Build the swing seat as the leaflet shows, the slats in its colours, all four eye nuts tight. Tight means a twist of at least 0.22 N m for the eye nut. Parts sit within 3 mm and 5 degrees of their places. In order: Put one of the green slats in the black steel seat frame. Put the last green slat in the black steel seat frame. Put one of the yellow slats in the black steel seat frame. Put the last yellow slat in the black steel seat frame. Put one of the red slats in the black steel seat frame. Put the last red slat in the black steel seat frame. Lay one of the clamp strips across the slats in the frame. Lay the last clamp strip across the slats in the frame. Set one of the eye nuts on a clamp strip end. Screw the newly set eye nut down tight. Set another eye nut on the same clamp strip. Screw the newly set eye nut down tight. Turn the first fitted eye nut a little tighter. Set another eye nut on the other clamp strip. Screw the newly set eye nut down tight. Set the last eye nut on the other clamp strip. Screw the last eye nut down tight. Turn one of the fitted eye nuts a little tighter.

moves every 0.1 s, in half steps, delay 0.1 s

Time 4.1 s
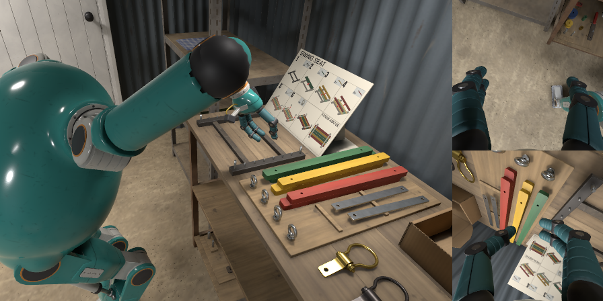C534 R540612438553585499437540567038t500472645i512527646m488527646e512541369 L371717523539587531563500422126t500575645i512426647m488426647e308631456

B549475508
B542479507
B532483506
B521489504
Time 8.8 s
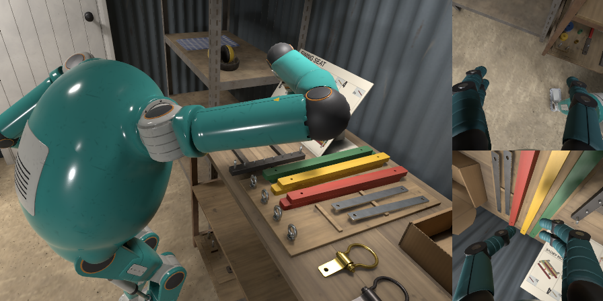C534 R574607440557582494441547566038t500472645i512527646m488527646e546561369 L395717528538587532565500424126t500575645i512426647m488426647e330631458

R524484470498506496500e489490479
R525482466497508497500e487488478
R525484463497508497500e487492478
R526484462499508499500e487496475
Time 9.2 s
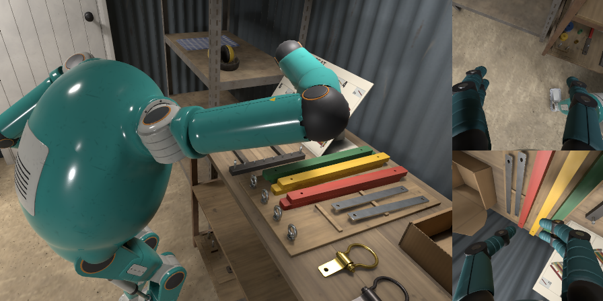C534 R579603433559580489445549568038t500472645i512527646m488527646e543559364 L395717528538587532565500424126t500575645i512426647m488426647e330631458

R526488459499508499500e487498472
R524490457500508500500e487500472
R524492457501508501500e487504472
R523494459500508503500e490508472
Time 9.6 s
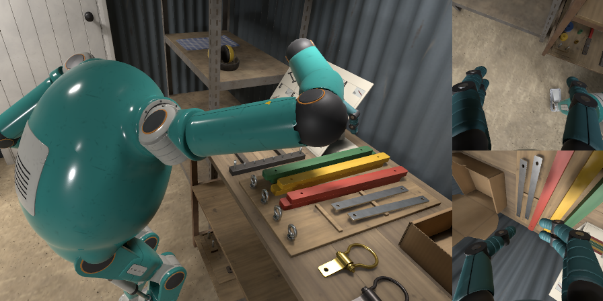C534 R584601424558580486449549571038t500472645i512527646m488527646e540559358 L395717528538587532565500424126t500575645i512426647m488426647e330631458

R523498459502508504500e490514472
R522504458503508505500e491516474
R520508462505506507500
R518512465505506507500
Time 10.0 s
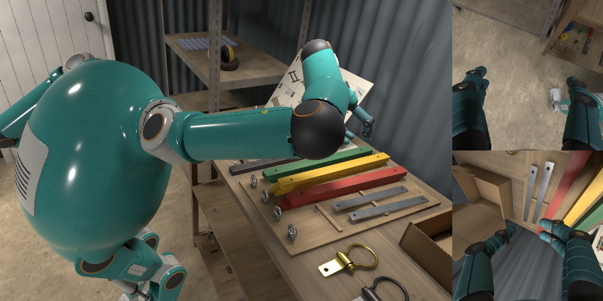C534 R589601415554583485452545575038t500472645i512527646m488527646e539563352 L395717528538587532565500424126t500575645i512426647m488426647e330630458

R515518471506504508500e499526477
R516522476508502509500e502534483
R515528484508500512500e506538487
R514534491508498512500e506538490
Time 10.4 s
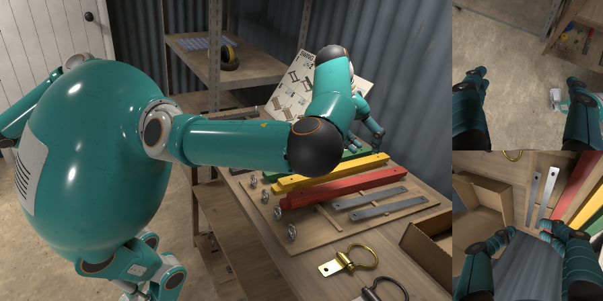C534 R592606410548587488450538578038t500472645i512527646m488527646e539570348 L395717528538587532565500424126t500575645i512426647m488426647e330631458

R511534499508496512500e510536498
R509536505506496514500e513540501
R506536514506492514500e514540505
R506540524506490514500e516538509
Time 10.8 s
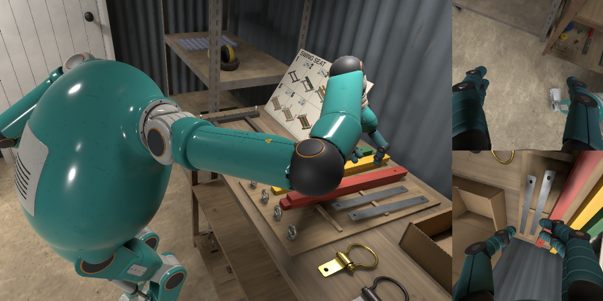C534 R594613411539592494444528578038t500472645i512527646m488527646e541578349 L395717528538587532565500424126t500575645i512426647m488426647e330631458

R503538532508488512500e519536517
R500534543508486512500e521534521
R497534548505484512500e526532528
R498530554505482512500e525530533
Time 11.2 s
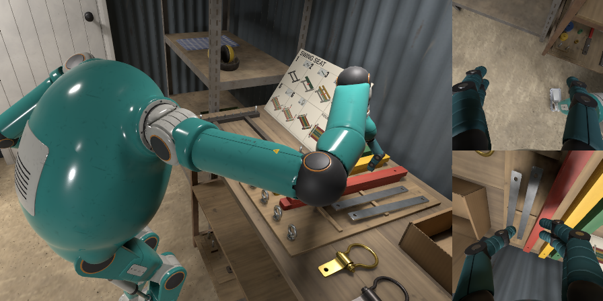C534 R594622419529596503434518573038t500472645i512527646m488527646e546585353 L395717528538587532565500424126t500575645i512426647m488426647e330631458

R495528560503482511500e523522534
R492522563503480508500e525518541
R488516567502478507500e524512543
R486518567502478507500e522508544
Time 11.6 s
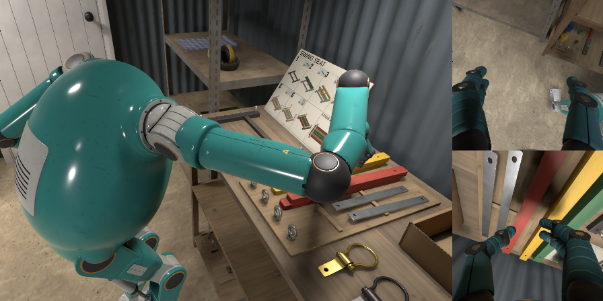C534 R592627433521597508423511562038t500472645i512527646m488527646e552590363 L395717527538587532565500424126t500575645i512426647m488426647e330631458

R487506569502478504500e521500545
R485506565499480504500e521498548
R485502559496484504500e520494553
R485498553495488503500e517488550
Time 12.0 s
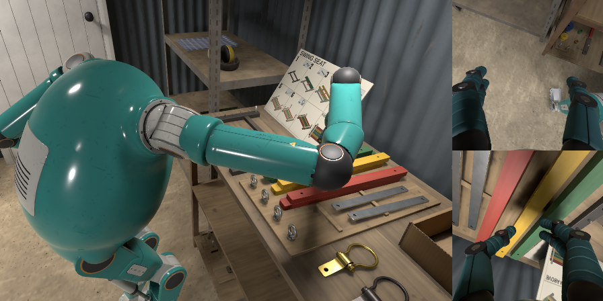C534 R589629447516598510413509549038t500472645i512527646m488527646e556589374 L395717528538587532565500424126t500575645i512426647m488426647e330631458

R487496548493492502500e514482547
R487494542493496502500e511480542
R489490533493506502500e509476541
R491494522490518505500e506474535
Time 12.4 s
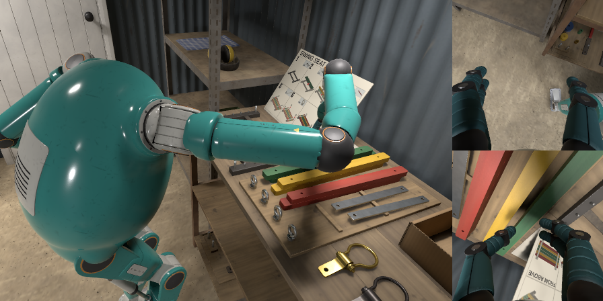C534 R586627457514599506411510544038t500472645i512527646m488527646e559585384 L395717528538587532565500424126t500575645i512426647m488426647e330631458

R494492510490530505500e505472534
R495488506489534503500e504470535
R497488503489534501500e502472531
R499486501490534499500e500472527
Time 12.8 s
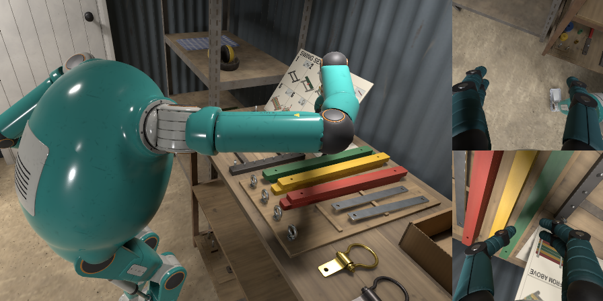C534 R584626459511599494422512562038t500472645i512527646m488527646e560579391 L395717528538587532565500424126t500575645i512426647m488426647e330631458

R497484500490532499500e499468526
R499484499490530496500e499472526
R501484499491526495500e498476520
R503484497493524496500e498478517
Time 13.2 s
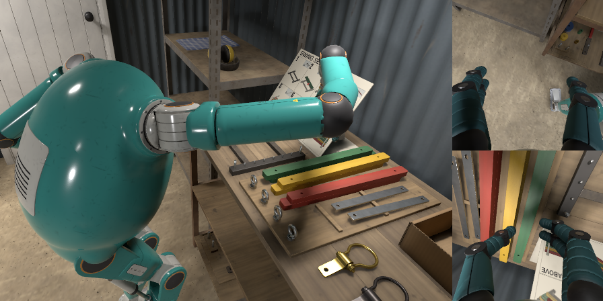C534 R584622459511598484439519577038t500472645i512527646m488527646e559573396 L395717528538587532565500424126t500575645i512426647m488426647e330631458

R501482496493522496500e498480514
R501482496494520495500e495478512 Le499498499
R501486496496518496500e496482510
R503488497496514496500e496486507
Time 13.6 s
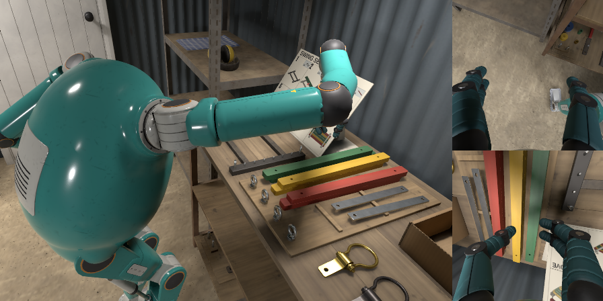C534 R585619458511597477454525585038t500472645i512527646m488527646e559568399 L395717528538587532565500424126t500575645i512426647m488426647e330631458

R501488499497512497500e496484507
R501492499497510497500
R501496499
R501500499499502499500
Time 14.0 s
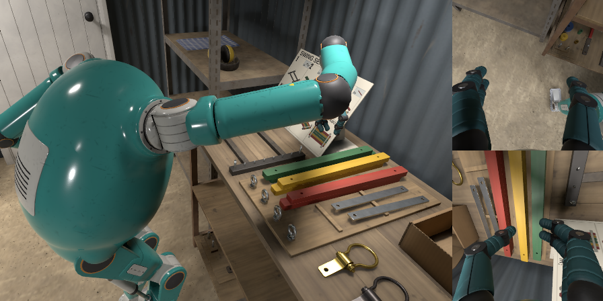C534 R585616457511596474461528588038t500472645i512527646m488527646e558566400 L395717528538587532565500424126t500575645i512426647m488426647e330630459

hold
hold
R493522499
R487544497
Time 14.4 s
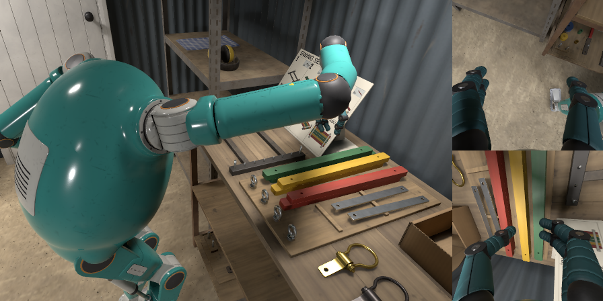C534 R585617457511596474462529588038t500472645i512527646m488527646e558567400 L395717528538587532565500424126t500575645i512426647m488426647e330631458

R490554494499500499500
R493554496
R496548499499498501500
R500540500
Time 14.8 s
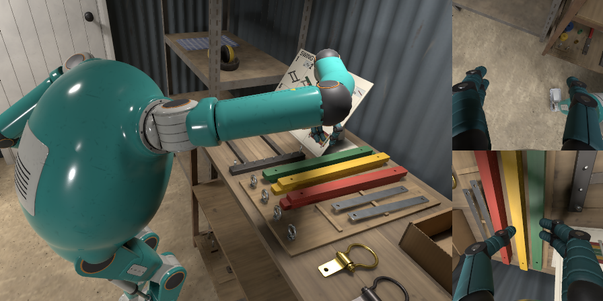C534 R583628456512596473462529588038t500472645i512527646m488527646e559571398 L395717528538587532565500424126t500575645i512426647m488426647e330631458

R500522500500500500500
hold
hold
hold
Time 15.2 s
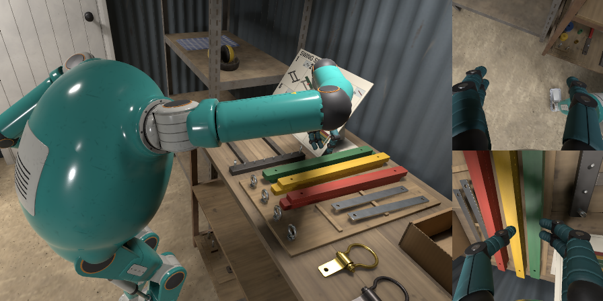C534 R583632456512596473462529587038t500472645i512527646m488527646e559572398 L395717528538587532565500424126t500575645i512426647m488426647e330631458

hold
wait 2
R501522501
R501542501501498501500
R500544500
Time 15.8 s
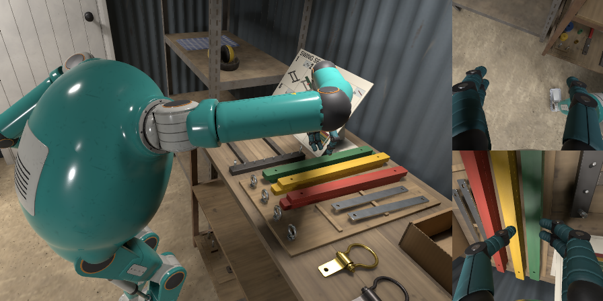C534 R583637456511596473461529587038t500472645i512527646m488527646e560574399 L395717528538587532565500424126t500575645i512426647m488426647e330631458

R500530500
R500526500
R500524500
R500514500
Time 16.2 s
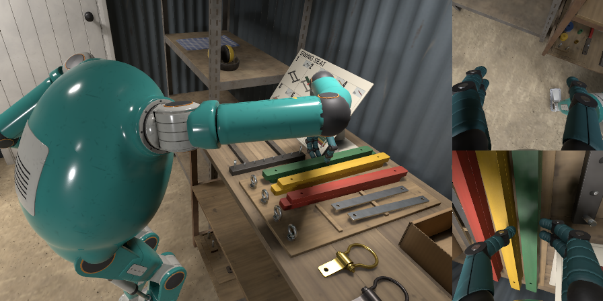C534 R583643456511596474461529587038t500472645i512527646m488527646e560577399 L395717528538587532565500424126t500575645i512426647m488426647e330631458

R500506500
hold
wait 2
R499500501t500505500i500495500m500495500
hold
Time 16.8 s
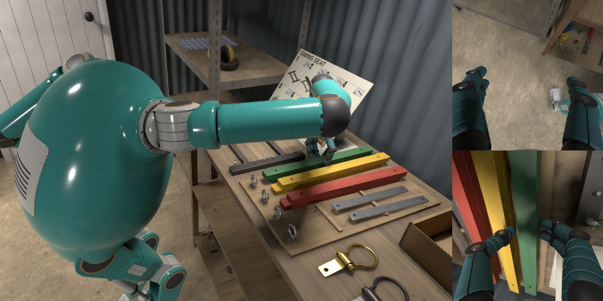C534 R583644456511596474461528587036t500473645i512526646m488526646e560577399 L395717528538587532565500424126t500575645i512426647m488426647e330631458

Rt500505500i500495500m500495500
Rt500499500i500495500m500495500
Rt500506498i500496499m500496499
Rt500520492i500486495m500486495
Rt500532485i500478491m500478491
R500502500t500534483i500475489m500475489
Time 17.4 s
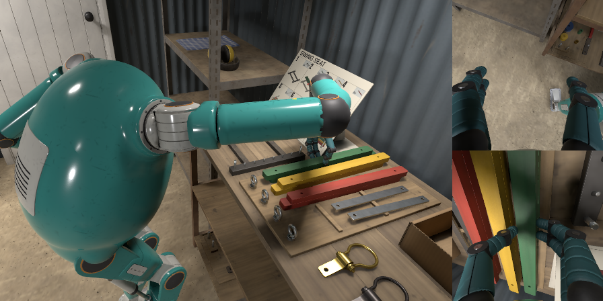C534 R583643457511596474461528587022t500480644i512520646m488520646e560577399 L395717528538587532565500424126t500575645i512426647m488426647e330630458

Rt500527486i500478491m500478491
R501504499t500528485i500478491m500478491
R501494499500500500500t500529484i500478491
R499482499
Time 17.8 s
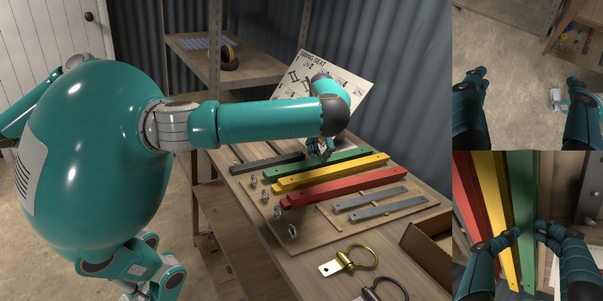C534 R583643457511596474461529587017t500482643i512517645m488517645e560577399 L395717528538587532565500424126t500575645i512426647m488426647e330631458

R496464499e497480495
R491452498e495472493
R490450496
R490460496
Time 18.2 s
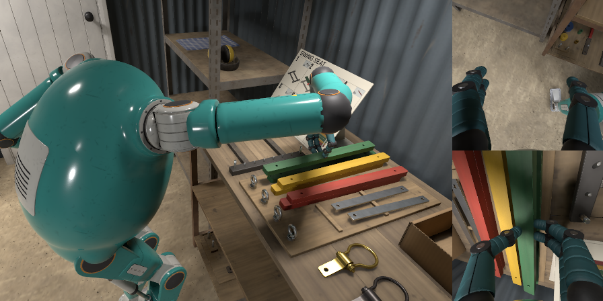C534 R581635456512596474461529587017t500482643i512517645m488516645e559572398 L395717528538587532565500424126t500575645i512426647m488426647e330630458

R494476498
hold
hold
hold
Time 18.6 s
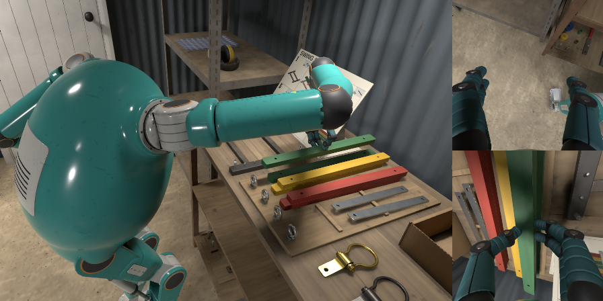C534 R580631456511596474461529587017t500482643i512517645m488517645e559571397 L395717528538587532565500424126t500575645i512426647m488426647e330630458

hold
R470498489500498500500
R436496478
R407496469500496500500
R390496464500494500500
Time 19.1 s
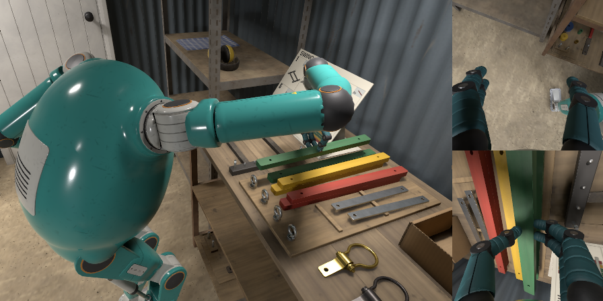C534 R571631452512596474460529587017t500482643i512517645m488517645e558570391 L395717528538587532565500424126t500575645i512426647m488426647e330630458

R382494462500494500500
R385494464499494501500e492480476
R417496482499494501500t500531483e489456498
R448498502500492503500e483434517
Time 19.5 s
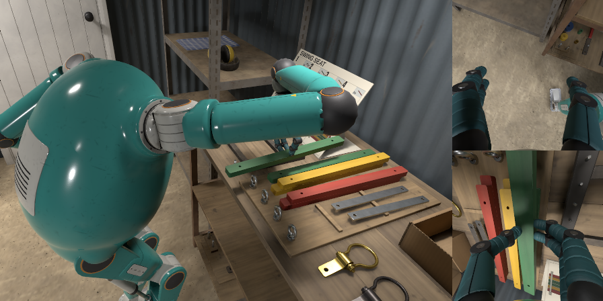C534 R547630444514596474455529584017t500482643i512517645m488517645e556564386 L395717528538587532565500424126t500575645i512426647m488426647e330631459

R461498511500492503500e475416528
R464498511501492501500e469414532
R465498509500492500500e467420535
R465498509500492500500e468432536
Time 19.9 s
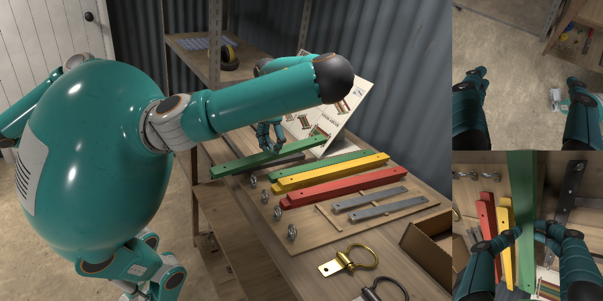C534 R539630445515596475450529582017t500482644i512517645m488517645e550547393 L395717528538587532565500424126t500575645i512426647m488426647e330631458

R465498530500470500500e477456550
R464498559499442499500
R470502588498426496500
R481502606498424496500t500530483i500477490m500477490
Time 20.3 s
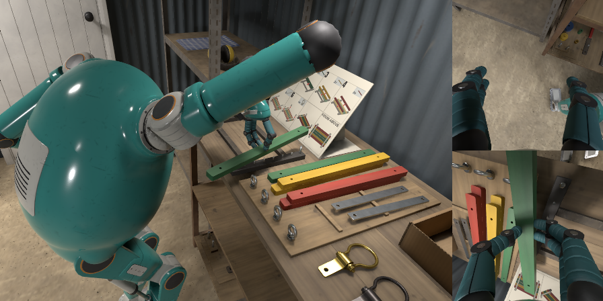C534 R531630454523595480428531563017t500482644i512517645m488517645e546540408 L395717528538587532565500424126t500575645i512426647m488426647e330631458

R487502614498422496500
R489502618500422497500e482506580
R490502617500424497500e483508570
R491504615501424496500e485514562
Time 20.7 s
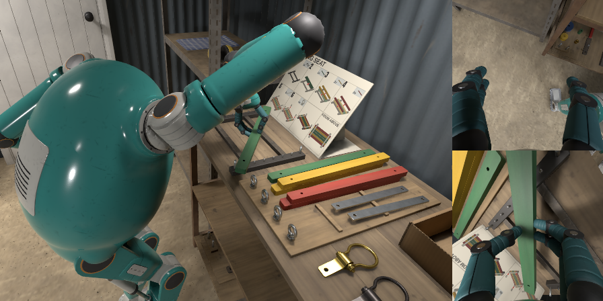C534 R528631479533594495406533512017t500482644i512517645m488517645e543541426 L395717528538587532565500424126t500575645i512426647m488426647e330631458

R495508602501430496500
R495514584500440497500
R499528552501460499500
R500542521501480499500
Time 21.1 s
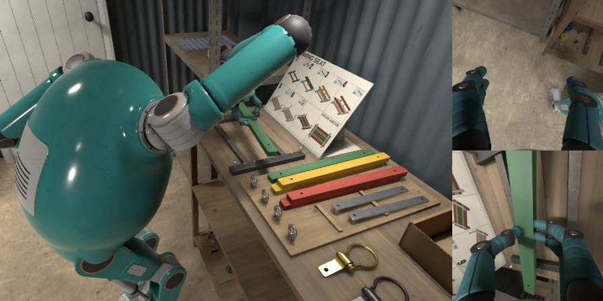C534 R526634500533594511412534467017t500482644i512517645m488517645e542546436 L395717528538587532565500424126t500575645i512426647m488426647e330631458

R500532503501492499500
R501512499
hold
hold
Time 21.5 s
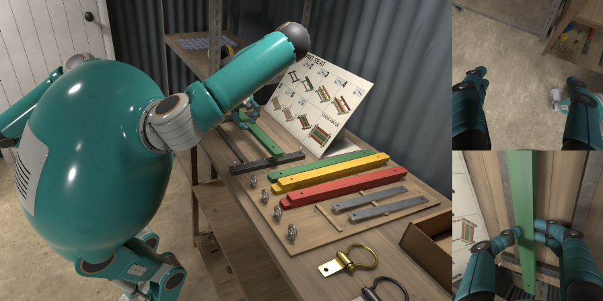C534 R526639502532594514415535462017t500482644i512517645m488517645e542549437 L395717528538587532565500424126t500575645i512426647m488426647e330631458

R500498500
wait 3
R501500499
R503504497501500499500
R504508496
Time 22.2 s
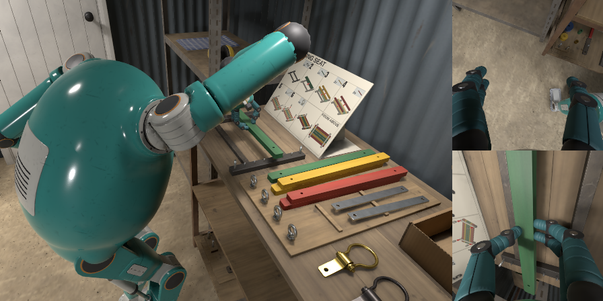C534 R527640501533593514415536462017t500482644i512517645m488517645e542549437 L395717528538587532565500424126t500575645i512426647m488426647e330631459

R505508494500500497500
R504506496500500497500
R501508499
R500508500
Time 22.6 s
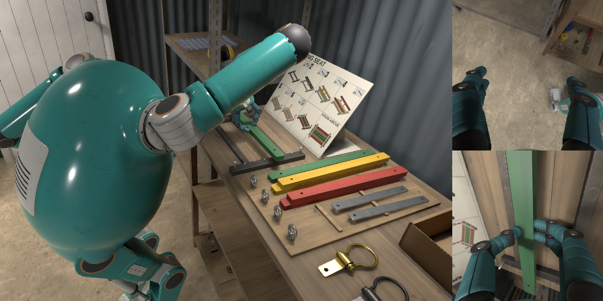C534 R528642500534593514415537462017t500482644i512517645m488517645e543550437 L395717528538587532565500424126t500575645i512426647m488426647e330631458

R500508500
R500508500
R500508500
R500508500
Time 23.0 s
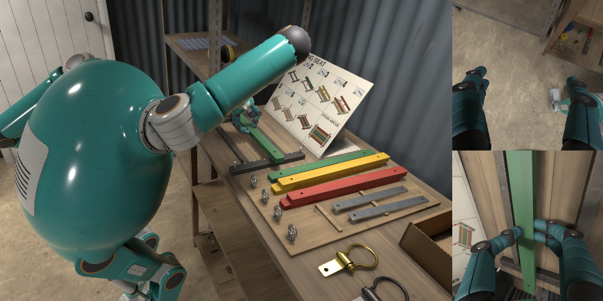C534 R528644500534593514415537462017t500482644i512517645m488517645e543551438 L395717528538587532565500424126t500575645i512426647m488426647e330631458

R500508500
R500508500
R500508500e496498504
R500508500
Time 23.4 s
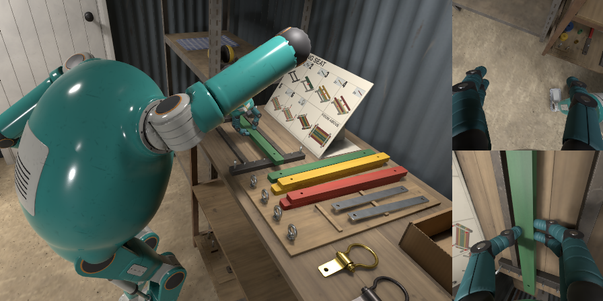C534 R528646500534593514415537462017t500482644i512517645m488517645e543552438 L395717528538587532565500424126t500575645i512426647m488426647e330631458

R500508500
R500508500
R500500500
hold
hold
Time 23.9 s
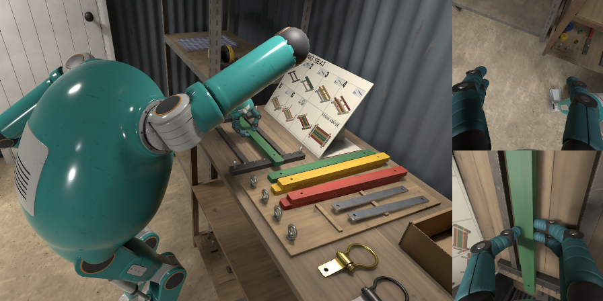C534 R528646500534593514415537462017t500482644i512517645m488516645e543552439 L395717528538587532565500424126t500575645i512426647m488426647e330631458

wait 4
Rt500526486i500481492m500481492
Rt500513494i500491497m500491497
Rt500499500i500503501m500503501
Rt500494502i500506502m500506502
R500500500t500493502i500507502m500507502
Rt500493502
Rt500495501i500502500m500502500
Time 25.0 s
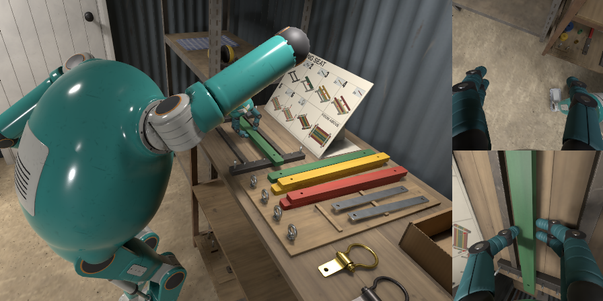C534 R528646500534593514415537462030t500476645i512523647m488523647e543552439 L395717528538587532565500424126t500575645i512426647m488426647e330631459

R500500500
hold
R500498500t500501500
R500492500t500502500
R500486500
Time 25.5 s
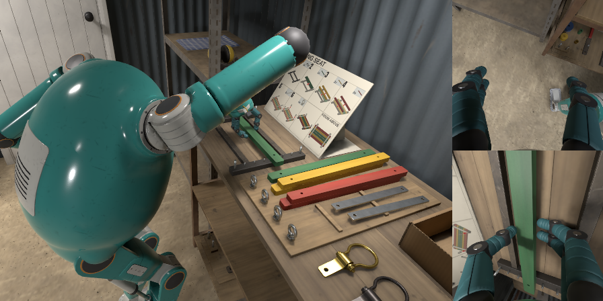C534 R528646500534593514415537462032t500474646i512523646m488523646e543552439 L395717528538587532565500424126t500575645i512426647m488426647e330631458

R503464497501502499500
R509432492504506498500t500501500
R533430475513524498500
R564458452527548494500e516474428
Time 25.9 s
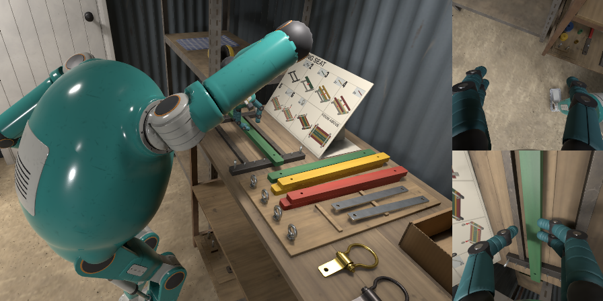C534 R531634498537592516413540471030t500476646i512523646m488523646e543546431 L395717528538587532565500424126t500575645i512426647m488426647e330631459

R586478437535564491500e522486421
R591484434535568491500e525498421
R591488434532568494500e521506425
R591492434528568496500e519512431
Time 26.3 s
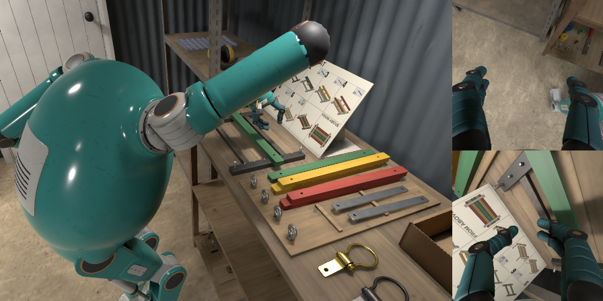C534 R551630484550585517415545526030t500476646i512523646m488523646e548545414 L395717528538587532565500424126t500575645i512426647m488426647e330631459

R594490434516568506500e515514438
R597494433497566524500e511514454
R598498435487566536500e510516474
R598500435485566541500
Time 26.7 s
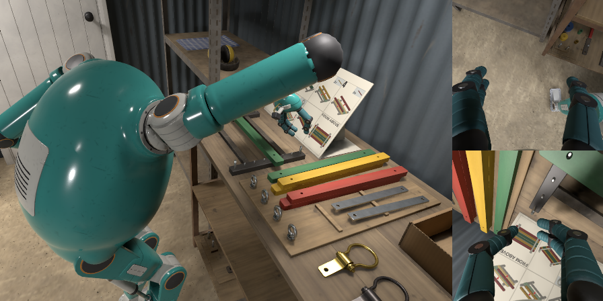C534 R572629470540591494434534567030t500476646i512523646m488523646e551548403 L395717528538587532565500424126t500575645i512426647m488426647e330631458

R589504442487560536500
R575512449489552530500
R552524466494538519500
R525540484499522507500
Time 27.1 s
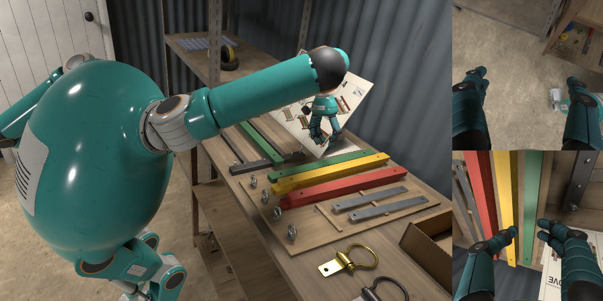C534 R587631459512596476457527586030t500476646i512523646m488523646e554555405 L395717528538587532565500424126t500575645i512426647m488426647e330631458

R507536495500510500500
hold
R500502500
R500500500500500500500
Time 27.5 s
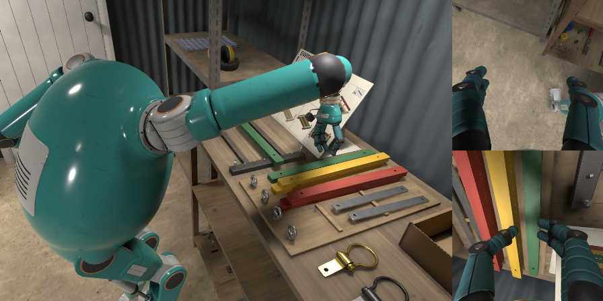C534 R588636458511596476461527588030t500476646i512523646m488523646e555557406 L395717528538587532565500424126t500575645i512426647m488426647e330631458

hold
hold
hold
R499524499t500496500i500504500m500504500
R497546497
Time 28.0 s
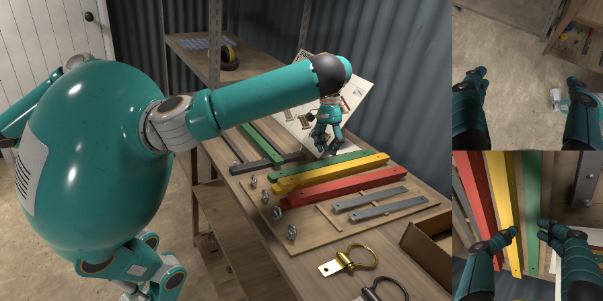C534 R588636458511596476461527588030t500476646i512523646m488523646e555558406 L395717528538587532565500424126t500575645i512426647m488426647e330631458

R497546497499500501500
R499532499
R500526500
R500524500e500504506
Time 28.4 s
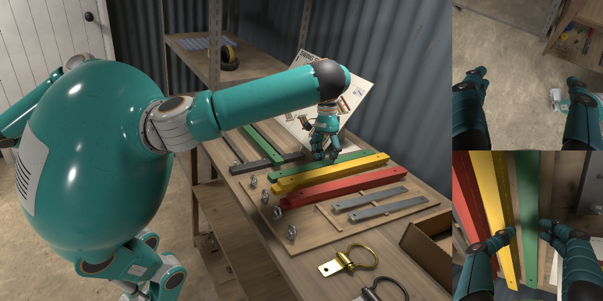C534 R587645458510596475461527588038t500472646i512527647m488527647e556561407 L395717528538587532565500424126t500575645i512426647m488426647e330631459

R500516500
hold
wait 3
Rt500506499i500496500m500496500
R500502500501502501500
